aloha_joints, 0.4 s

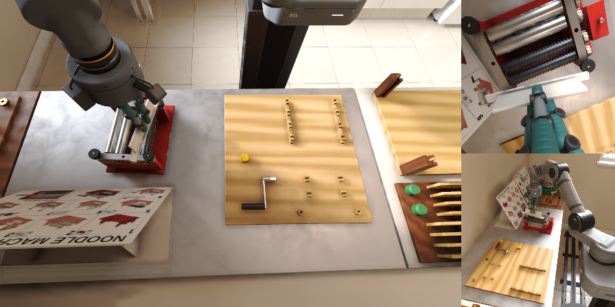R joints 37 9 44 70 -23 78 5, 493 -430 173, 0 -2 -100, -96 -29 1, 12. Torso joints 767. Base. Camera 763 -239 632, -37 3 -93, 4 100 2
[0.651, 0.164, 0.759, 1.217, -0.405, 1.362, 0.081, 0.09, 0.767, 0.000, 0.000, 0.000]

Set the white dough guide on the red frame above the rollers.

[0.760, 0.138, 0.861, 1.058, -0.426, 1.419, -0.174, 0.05, 0.767, 0.000, 0.000, 0.000]
